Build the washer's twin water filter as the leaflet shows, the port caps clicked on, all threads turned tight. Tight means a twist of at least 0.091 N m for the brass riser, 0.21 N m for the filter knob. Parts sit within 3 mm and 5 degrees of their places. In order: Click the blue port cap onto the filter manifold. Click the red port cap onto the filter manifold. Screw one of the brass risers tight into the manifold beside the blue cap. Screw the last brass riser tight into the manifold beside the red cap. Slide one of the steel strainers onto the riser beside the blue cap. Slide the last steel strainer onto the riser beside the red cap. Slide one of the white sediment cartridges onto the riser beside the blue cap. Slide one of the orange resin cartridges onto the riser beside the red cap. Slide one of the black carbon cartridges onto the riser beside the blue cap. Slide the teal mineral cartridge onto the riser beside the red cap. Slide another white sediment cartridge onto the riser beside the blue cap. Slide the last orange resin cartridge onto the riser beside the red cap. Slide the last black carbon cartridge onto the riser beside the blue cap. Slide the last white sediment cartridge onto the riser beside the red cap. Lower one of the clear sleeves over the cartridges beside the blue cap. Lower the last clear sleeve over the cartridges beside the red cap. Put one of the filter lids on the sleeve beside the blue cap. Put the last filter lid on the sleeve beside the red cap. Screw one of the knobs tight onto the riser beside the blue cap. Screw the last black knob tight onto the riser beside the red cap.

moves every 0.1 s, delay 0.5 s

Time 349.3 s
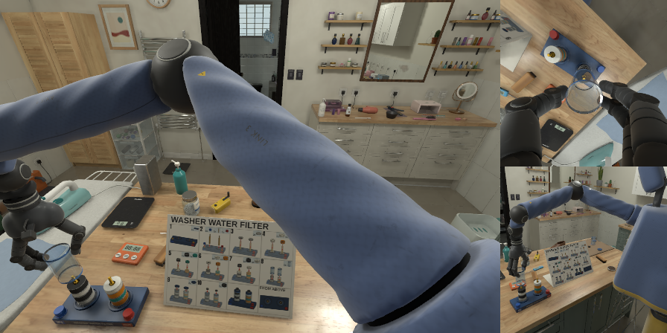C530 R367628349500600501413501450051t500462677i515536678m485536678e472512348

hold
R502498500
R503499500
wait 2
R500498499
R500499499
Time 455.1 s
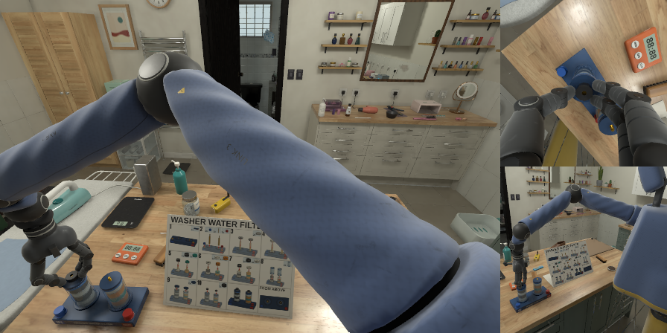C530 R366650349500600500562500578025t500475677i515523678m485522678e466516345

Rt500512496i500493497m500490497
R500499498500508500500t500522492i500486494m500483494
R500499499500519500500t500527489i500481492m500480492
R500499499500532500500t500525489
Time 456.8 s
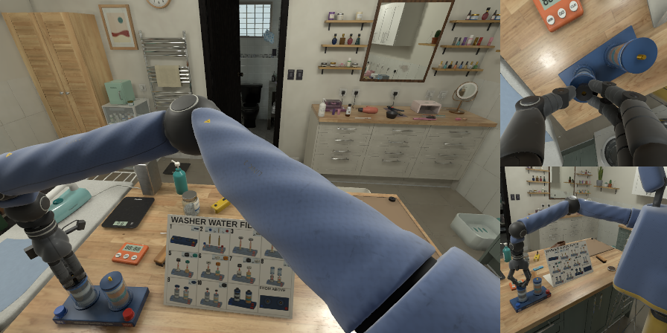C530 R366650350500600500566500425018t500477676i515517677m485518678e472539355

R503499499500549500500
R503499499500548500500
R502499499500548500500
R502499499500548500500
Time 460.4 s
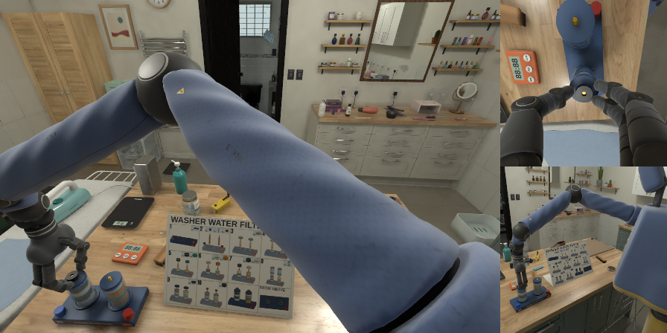C530 R367650350501600500491500400030t500473676i515525678m485525678e467517346

Rt500505499i500497499m500495499
Rt500514495i500490496m500486496
Rt500524490i500483493m500480493
R501500499500504500500t500525489i500482492m500480492
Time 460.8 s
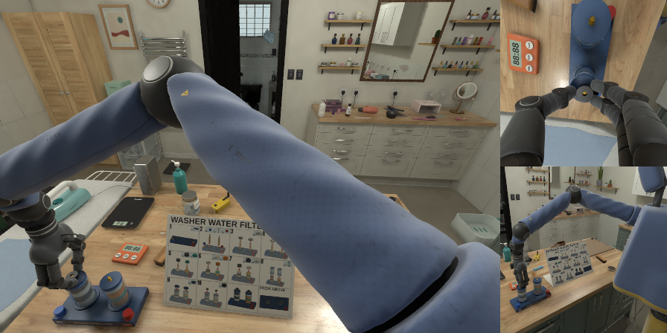C530 R366650350500600500500500400022t500476677i515520678m485521678e468519348

R501499499500509500500t500525489i500481493m500479492
R501499499500514500500
R501499498500518500500
R501499498500520500500
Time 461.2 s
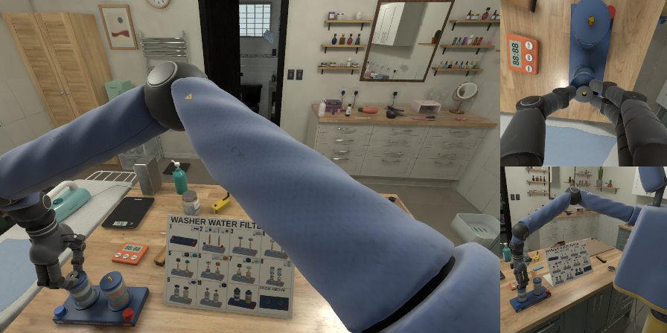C530 R367650350500600500500500400019t500478676i515519678m485520678e468520348

R501499499500519500500
R501499499500516500500
R501499499500512500500
R501499499500507500500
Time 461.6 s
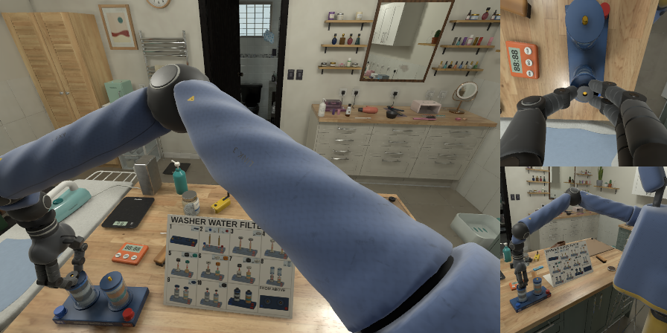C530 R367650350500600500484500401017t500479676i515518678m485520678e469522349

hold
hold
R501499499500506500500
R501499499500511500500
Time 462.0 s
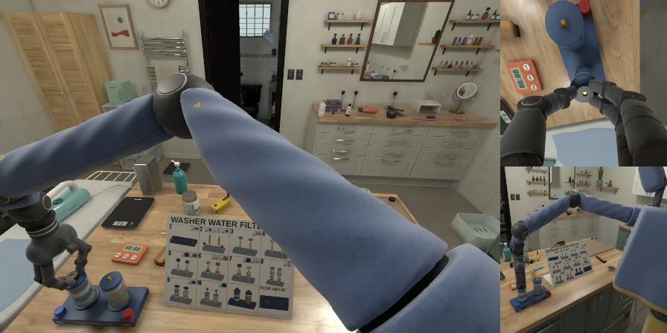C530 R367650350500600500460500408017t500479676i515518678m485520678e470526351

R501499499500515500500
R501499499500518500500e499507501
R501499499500520500500
R501499499500520500500
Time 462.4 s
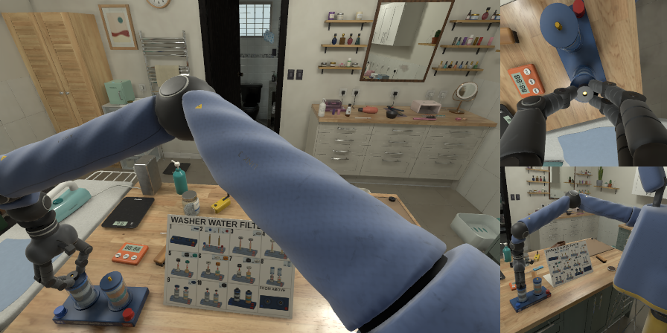C530 R367650350500600500456500410017t500479676i515518678m485520678e470526351

R501499500500517500500
R501499500500512500500
R500500500500507500500
hold
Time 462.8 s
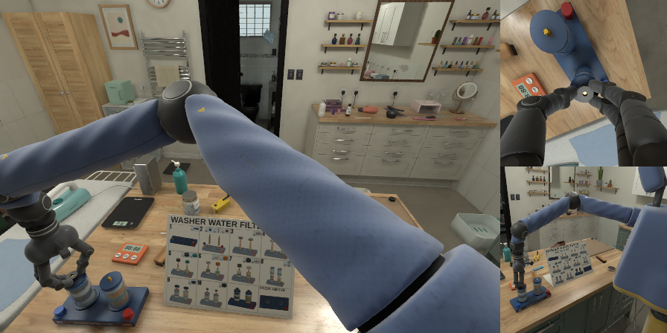C530 R367650350500600500437500422017t500479676i515518678m485520678e470529352

hold
R500500500501506499500
R501500500501511499500
R501500500500515500500
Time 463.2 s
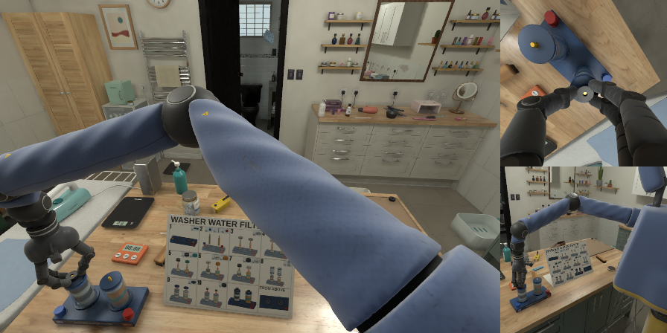C530 R367650350500600500423499437017t500479676i515517678m485520678e471531353

R501500500500518500500
R501499500500520500500
R501500500500520500500e498501499
R501500500500517499500e496490495
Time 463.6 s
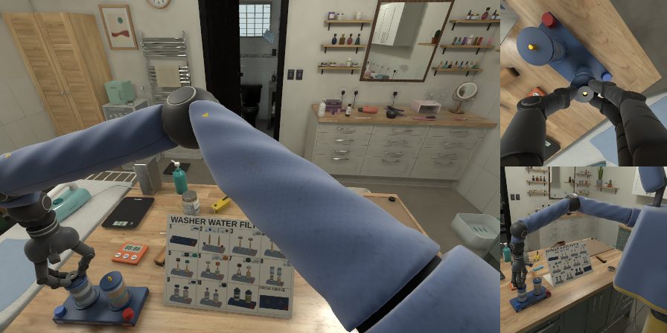C530 R367650350500600500419500442017t500479676i515517678m485520678e470532353

R501500500501513499500
R501500501501508500500
R501500501500504500500
hold
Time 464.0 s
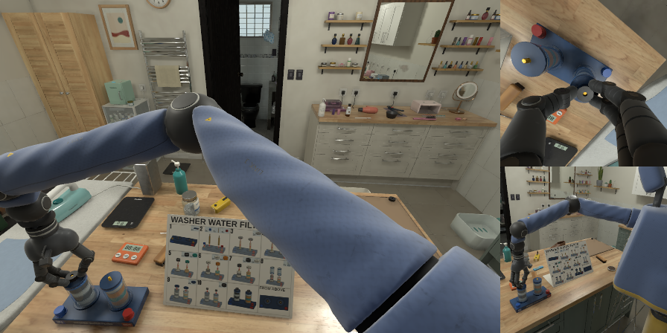C530 R367650350500600500407499464017t500479676i515517678m485520678e471534354

hold
R501500501500507500500
R501500501500514500500
R501500501500520499500
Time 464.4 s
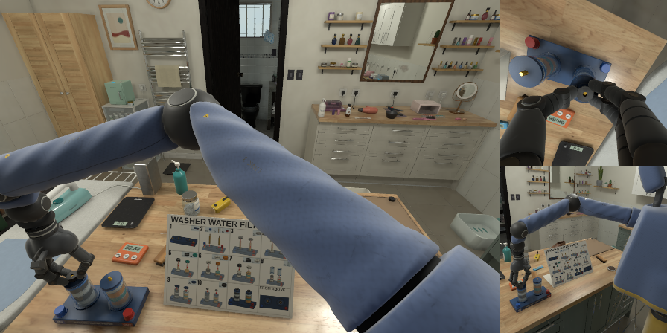C530 R367650350500600500403500478017t500479676i515517678m485520678e471532354

R501500501500523499500e497502498
R501500501500522500500e497494497
R501500501501517500500
R501500501500510499500
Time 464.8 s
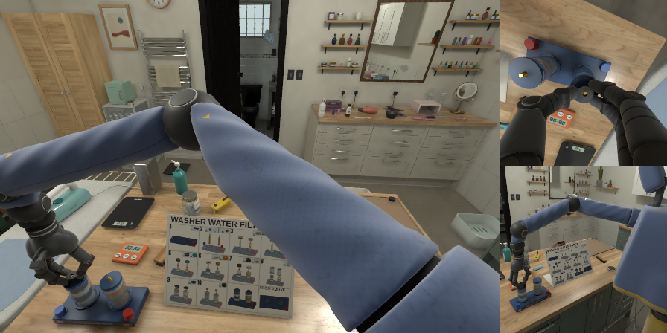C530 R367650350499600500401499484017t500479676i515517678m485520678e471534355

R501500502500505499500
hold
hold
R502500501500505500500
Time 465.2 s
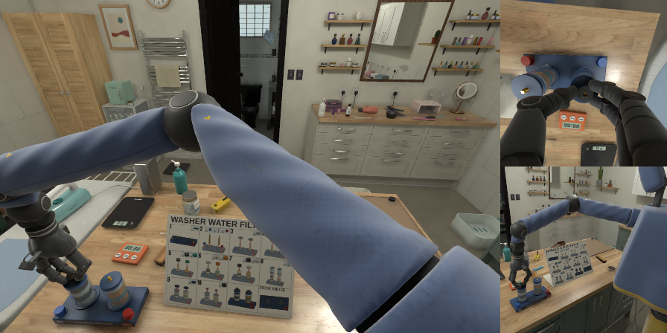C530 R367650350500600500401499515017t500479676i515517678m485520678e471533354

R502500501500508500500
R502500502500508500500
R502500502500508499500
hold
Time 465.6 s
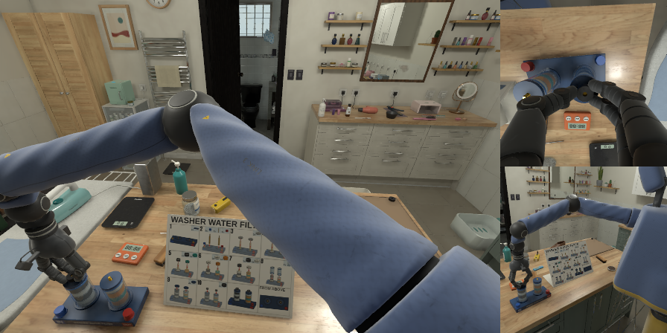C530 R367650350500600500402500517017t500479676i515517678m485520678e471533354

hold
R502500501500506500500
R502500501500508500500
R502500502500509500500t500524489i500484493m500477491e497498498
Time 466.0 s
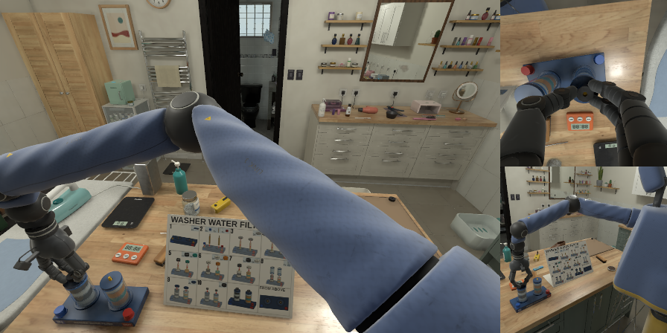C530 R367650349500600500403500525017t500479676i515517678m485521678e471534354

R502500502500508499500
R502500502500506499500
R502500502500503500500
hold
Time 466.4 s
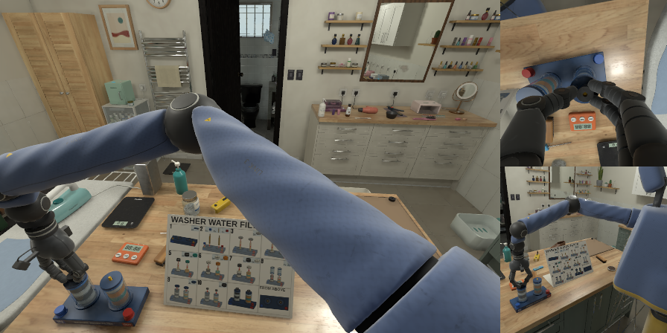C530 R367650349500600500405500531018t500479676i515516678m485521678e471535355

hold
Rt500513495i500493497m500487496
Rt500499500i500499500m500499500
Rt500498500i500501500m500501500
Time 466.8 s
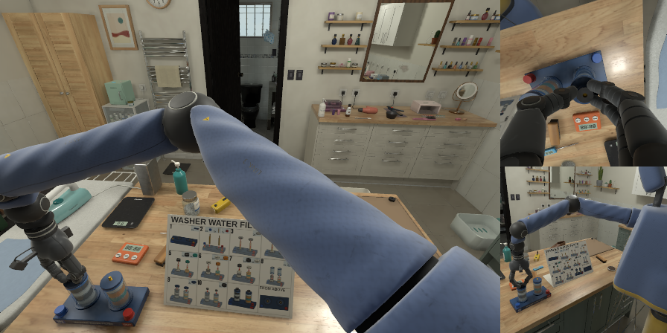C530 R367650349500600500408500538017t500479676i515515677m485522678e471534354

Rt500498500i500503500m500503500
Rt500497500i500504500m500504500
Rt500494500i500512500m500507500
Rt500494500i500514500m500507500
Rt500497500i500513500m500507501
Rm500505501
Ri500503501m500504501
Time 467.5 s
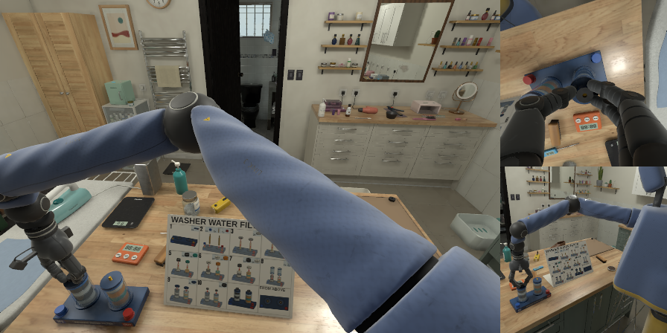C530 R367651349500600500408500539021t500476676i515516677m485523678e471534354

R501492498t500499500i500499500m500505501
R501481498i500498500m500505501e500488498
R508468501500499500500i500498500m500499500e508477501
R521457505500498500500m500497500
